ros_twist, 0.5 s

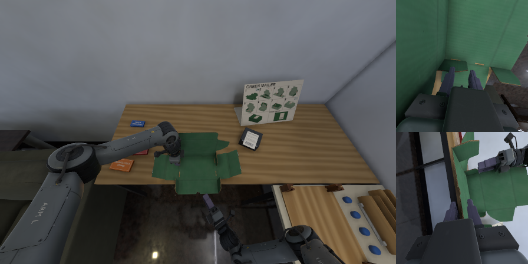R 320 -43 8, 86 49 -13, 15 0 99, 26. L 509 119 85, 1 -1 -100, -100 -2 -1, 35. Base. Head 0 57. Camera 230 0 828, 54 0 -84, 0 -100 0

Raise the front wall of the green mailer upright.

right_twist: {linear: {x: 0.081, y: 0.041, z: -0.013}, angular: {x: 0.01, y: -0.26, z: 0.00}}
right_gripper: {position: 0.020}
left_twist: {linear: {x: 0.000, y: 0.000, z: 0.000}, angular: {x: 0.00, y: 0.00, z: 0.00}}
left_gripper: {position: 0.034}
cmd_vel: {linear: {x: 0.000, y: 0.000}, angular: {z: 0.000}}
head: {pan: 0.00, tilt: 0.00}
